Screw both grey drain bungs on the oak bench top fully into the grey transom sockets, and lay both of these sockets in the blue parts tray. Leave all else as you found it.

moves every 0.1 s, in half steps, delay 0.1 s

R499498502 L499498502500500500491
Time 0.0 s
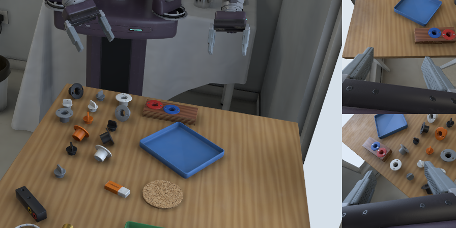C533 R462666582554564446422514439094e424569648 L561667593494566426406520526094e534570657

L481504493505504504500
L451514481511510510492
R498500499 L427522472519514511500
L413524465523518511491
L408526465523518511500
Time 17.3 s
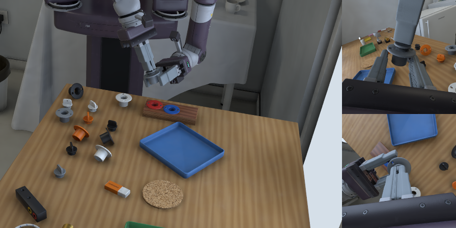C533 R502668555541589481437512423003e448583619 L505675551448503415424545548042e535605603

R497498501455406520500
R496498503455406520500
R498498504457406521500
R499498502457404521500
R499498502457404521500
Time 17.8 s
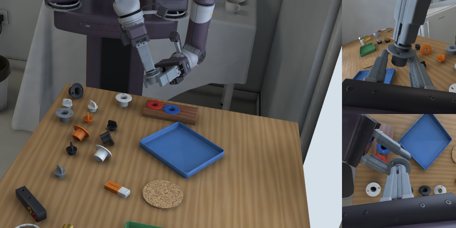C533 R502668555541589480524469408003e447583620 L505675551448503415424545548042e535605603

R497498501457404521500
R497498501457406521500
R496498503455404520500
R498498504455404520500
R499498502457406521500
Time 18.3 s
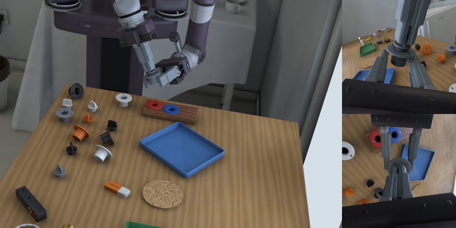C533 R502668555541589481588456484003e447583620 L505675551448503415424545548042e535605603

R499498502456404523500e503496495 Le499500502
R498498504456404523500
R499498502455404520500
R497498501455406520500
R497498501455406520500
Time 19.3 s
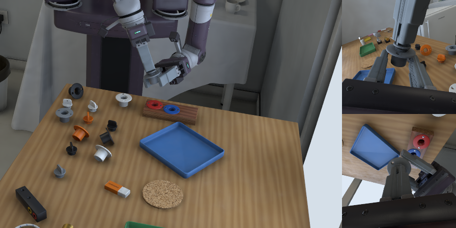C533 R502668555541589481476531592003e447584620 L505675551448503415424545548042e535605603

R498498504472442513500 L499498502498500499474
R497498501486470507500
R497498501497496501500
R497498501512522494500
R497498501523548489500
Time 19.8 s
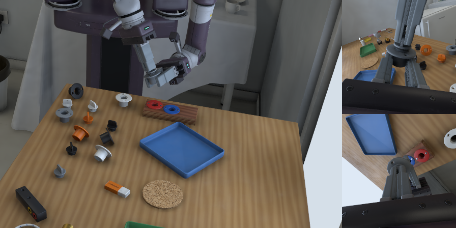C533 R502668555541589480438543566003e447584620 L505675550448503415425545547027e535605603

R497498501534572485500
R499498502540588481500
R499498502543594479500
R497498501544596477500 L498498504500500500500
R497498501543596479500
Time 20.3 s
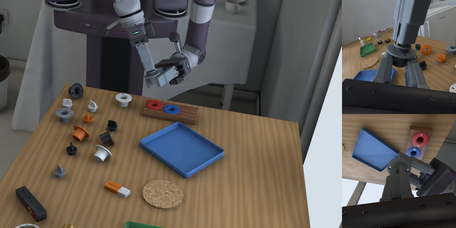C533 R502668555541589481504519598003e447584620 L505675550448503415425545547027e535605603

R497498501543594479500
R499498502543594479500
R499498502544596477500
R497498501544596477500
R498498499543596479500
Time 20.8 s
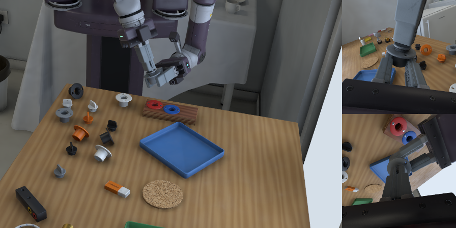C533 R502668556541589481581475553003e448583619 L505675551448503415425545547027e535605603

R498498499543596479500
R499498502542596478500
R497498501542596478500
R498498499543596479500
R498498499543598479500
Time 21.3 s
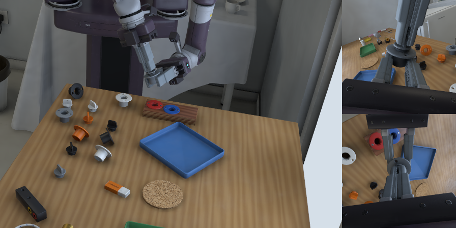C533 R502668556541589481573456447003e448583619 L505675550448503415425546548027e534605603

R497498501542596478500
R497500501542596478500
R497498501543598479500
R497498501543596479500
R497500501543596479500
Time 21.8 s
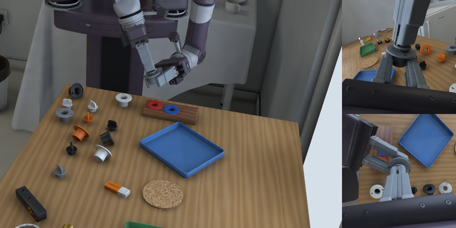C533 R502668555541589481497480402003e448583619 L505675550448503415425545548027e534605603

R497500501543596479500
R497498501541592480500
R497498501535578483500
R497498501526560488500
R497498501514534493500
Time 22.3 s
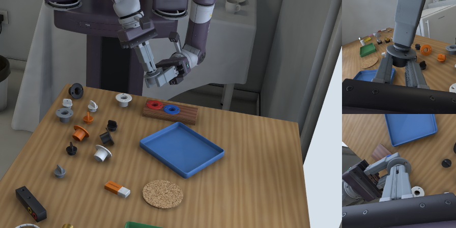C533 R502669555541589481423523440003e448583619 L505675550448503415425546548027e535605603

hold
hold
L499496502500498500515
R499498502497496501500
R499498502488476506500
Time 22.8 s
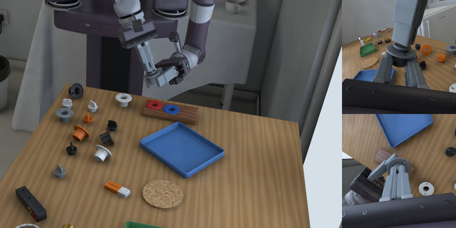C533 R502669555541589481416528454003e448583619 L505675550448503414424545547042e534605603

R499498502477452511500
R499498502466428515500
R498498504460412519500
R496498503457406520500
R497498501457404521500
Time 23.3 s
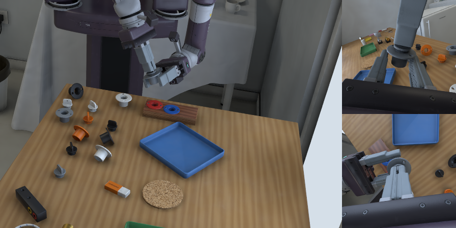C533 R502669555541589481450504413003e448583619 L505675550449503414424545547042e534605603

R499498502457406521500
R499498502455404520500
R499498502455404520500
R496498503457404521500
R496498503457404521500
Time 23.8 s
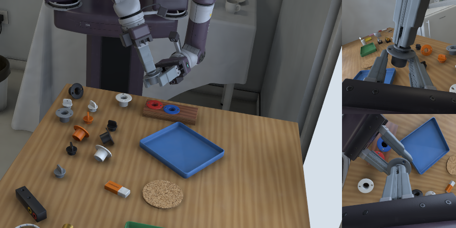C533 R503669555541589481541463416003e448583619 L505675550449503414424545547042e534605603

R499498502457406521500
R499496502455406520500
R499498502455404520500
R497498501456404523500
R497498501456404523500
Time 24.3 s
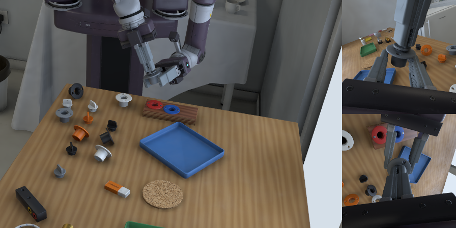C533 R503669555541589481591458502003e448584619 L505675551449503414424545547042e534605603

R498498504457406521500
R498498504455404520500
R497498501455404520500
R497498501457406521500
R498500504457406521500
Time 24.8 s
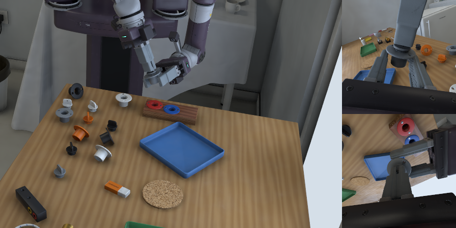C533 R502669555541589481551495586003e447584620 L505675551449503414424545547042e534605603

R499498502455404520500
R497496501454404522500
R497496501457408521500
R498498504463422518500
R499498502472440513500 L499500502500500500474
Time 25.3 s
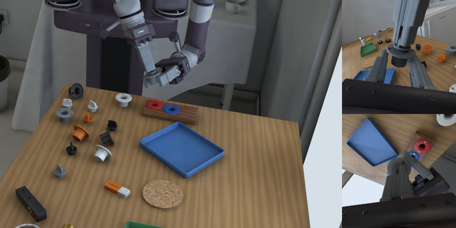C533 R502669555541589481461536585003e447585620 L505675551449503414424545547042e534605603

R499498502486468507500
R499498502497494501500
R497498501509522495500
R496498503521548488500
R497498501535572483500
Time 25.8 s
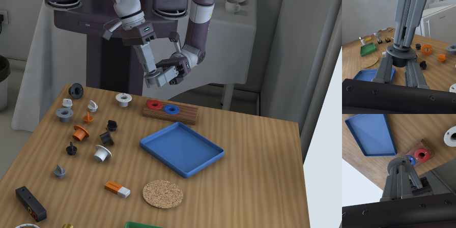C533 R502669555541589480443541571003e447585620 L505675550449503414424545547027e534605603

R499498502543588480500
R499498502543594479500
R499498502543594479500
R499498502543594479500
R499498502544596477500
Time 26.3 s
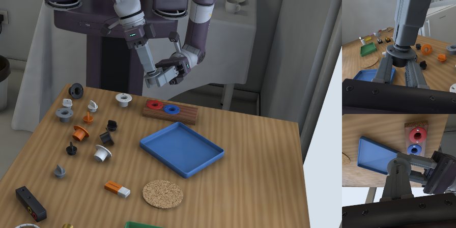C533 R502669555540589481523511597003e448585620 L505675550449503414424545547027e534605603

R499498502544596477500
R497498501544596477500
R497498501544596477500
R499498502543596479500
R499498502543596479500 L498496504
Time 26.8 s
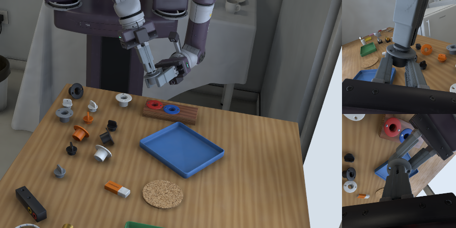C533 R502669555541589481588467535003e448584619 L505675550449503414424546547027e534605603

R499498502542596478500
R497498501542596478500
R498500499542596478500
R498500499542596478500 L499498502
R498500499543596479500
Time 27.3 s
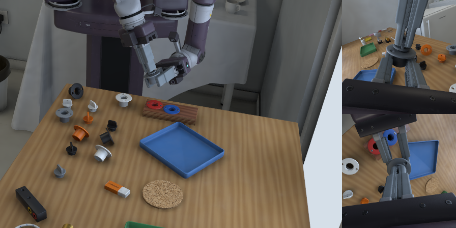C533 R503669555540589481566457438003e448584619 L505675550449503414424545547027e534605603

R499500502543596479500
R497500501542596478500
R499500502542596478500
R497500501543596479500
R499500502543596479500
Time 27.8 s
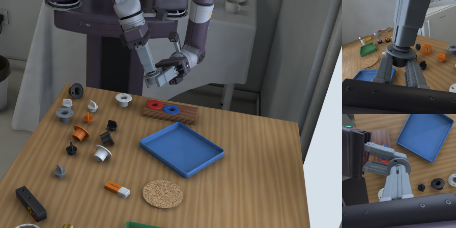C533 R503669555541589481478489403003e448583619 L505675550449503414425546547027e534605603

R499500502542594478500
R499500502535578482500
R497500501527558486500
R497498501514532493500
hold
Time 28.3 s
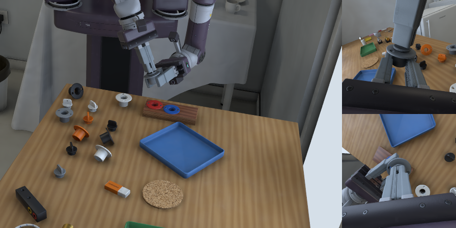C533 R503669555541589481418527450003e448583619 L505675550449503414425546547027e534605603

R499500502500502500500
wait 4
L498496504
hold
L498496504
hold
hold
L498496504499500502515
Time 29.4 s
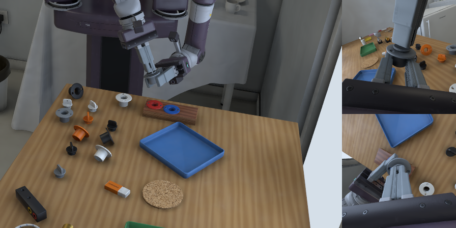C533 R503669555541589481416529454003e448583619 L505675551449503414424545547027e534605603

R497500501497496501500
R497500501487476505500
R499498502477452511500
R499496502468430516500
R499496502460412519500
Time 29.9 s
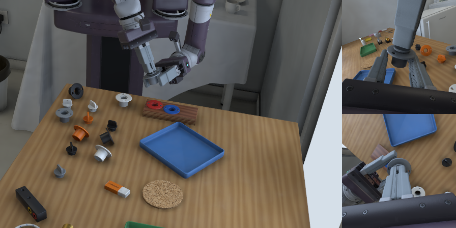C533 R503669555540589481430517431003e448583619 L505675551449503414424545547042e534605603

R499498502457406520500
R499498502455406520500
R497498501455404520500
R496498503457404521500
R498498504457406521500
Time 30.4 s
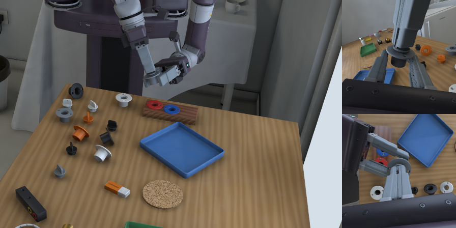C533 R503669555541589481514473405003e448584619 L505675551449503414424545547042e534605603

R499498502457406521500
R499496502457404521500
R496498503457404521500
R497498501455404520500
R497498501455404520500
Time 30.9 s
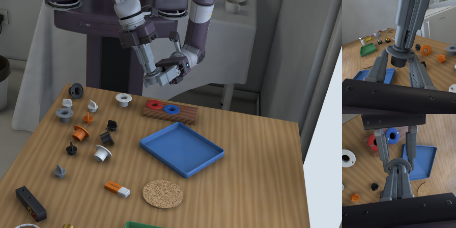C533 R503669555541589481585455471003e448584619 L505675551449503414424545547042e534605603

R499498502457404521500
R498498504456406523500
R498498504455406520500
R499498502457404521500
R497498501456404523500
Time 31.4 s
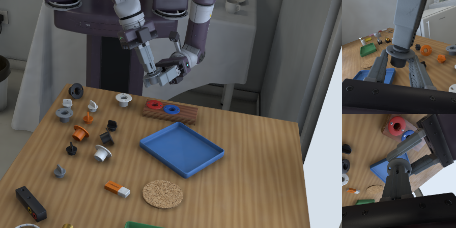C533 R503669555541589481572481567003e448585620 L505675551449503414424545547042e534605603

R497498501455404520500
R499498502455406520500
R498498504457406521500
R498498504457404521500
R497498501457408521500
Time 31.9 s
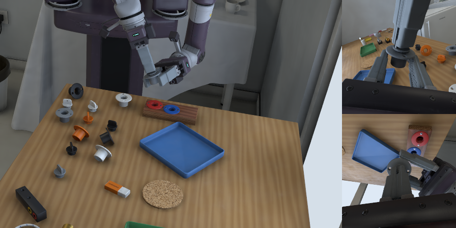C533 R503669555541589481488526596003e447586620 L505675551449503414424545547042e534605603

R497498501463422518500
R499498502472442513500 L499498502500500500474
R499498502484468506500
R497496501498496499500
R497498501518540491500
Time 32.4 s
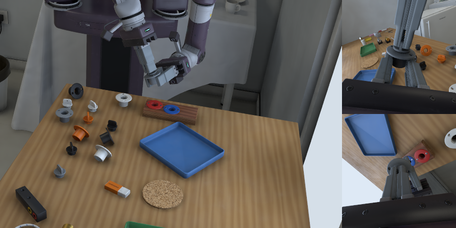C533 R503669555541589481438543566003e447587620 L505675551449503414424545547027e534605603

R497498501535576482500
R499498502543592479500
R499498502543596479500
R499498502543596479500
R499498502544594477500
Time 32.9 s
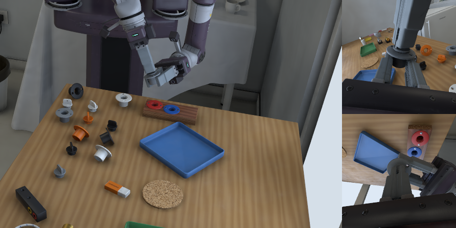C533 R503669555540589480511517598003e448586620 L505675551449503414424545547027e534605603

R497498501544594477500
R497498501544596477500
R499498502544596477500
R499496502544596477500
R499498502542596478500
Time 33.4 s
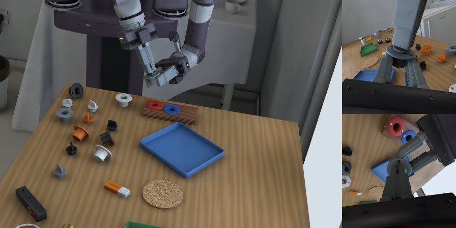C533 R503670555540589481584472547003e448585619 L505675551449503414424545547027e534605603

R497498501542594478500
R497498501544594477500 L498498504500500500500
R497498501544596477500
R497498501542596478500
R499498502543596479500
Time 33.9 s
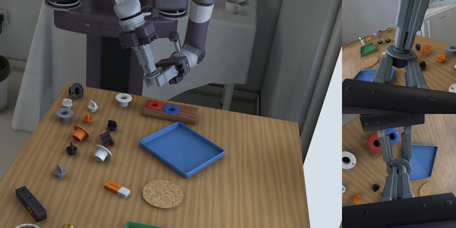C533 R503670555541589481574456450003e448585619 L505675551449503414424545547027e534605603

R500498500543596479500
R500498500543598479500
R497498501543598479500
R499498502543598476500
R499498502543598476500
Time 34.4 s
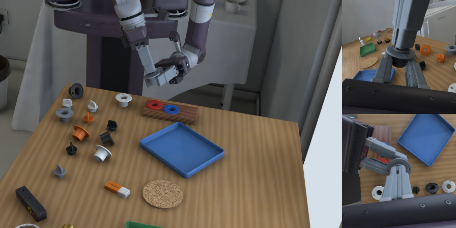C533 R503670555540590481492483402003e448584619 L505675551448503415425545548027e535605603

R499498502542594478500
R499500502535574483500
R498498499524554487500
R497498501512530493500
hold
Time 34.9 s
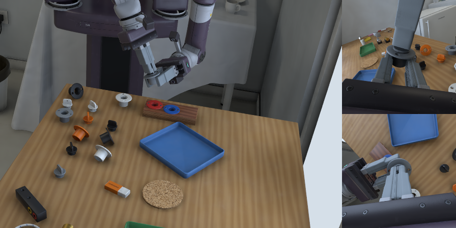C533 R503670555541589480431516429003e448584619 L505675551448503415424545548027e535605603

hold
R499500502502500501523
hold
R499498502
hold
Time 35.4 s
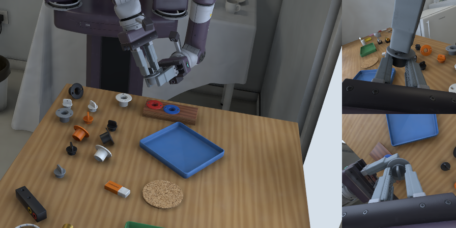C533 R503670555541589481430517430026e448584618 L505675551449503414424545547027e534605603

hold
hold
R484472506498502499503
R467450504497504496506
R451466477493510492500
R443496444488516488503 L498498499501500498500
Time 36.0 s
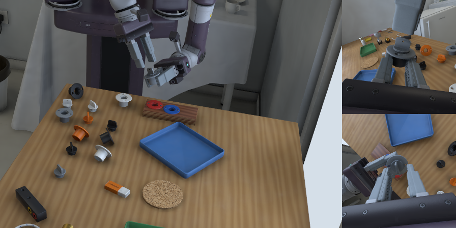C533 R499663555542588478429517432032e445581621 L505675551448503414424545547027e534605603

R442522428486520487500 L505504485510494489500
R444532422483520490503 L511508472518488480500
R444534422482520491500 L515508469523484475500
R444534422481520493503 L516506470525480476500
R444536422480520495500 L517506468525480481500
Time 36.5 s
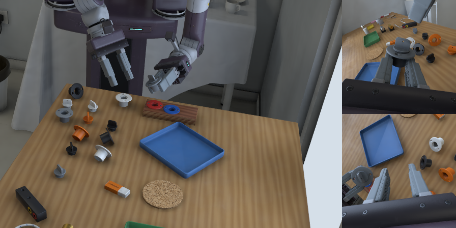C533 R483671534545579458419516443041e439585614 L508677545458521412427550546027e531598606

R442536421482520496503 L517508468526478483500
R442534421483518498500 L518508467527476486500
R441534423482518500500 L518506467528476489500
R443536424483520503500 L517506468528474493500
R443534424485520504500 L517504468528474498500
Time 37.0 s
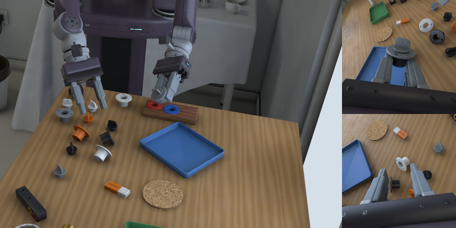C533 R467681512538570440411510456044e434599604 L513679535481547414423548543027e522589611

R443534424485518504500 L516504470526474501500
R445534425487518505500 L517504473524474505500
R448530433490518506500 L515504474525474508500
R456524443490514506500 L515506474524474509500
R476514466494508504500 L512508475524478509500
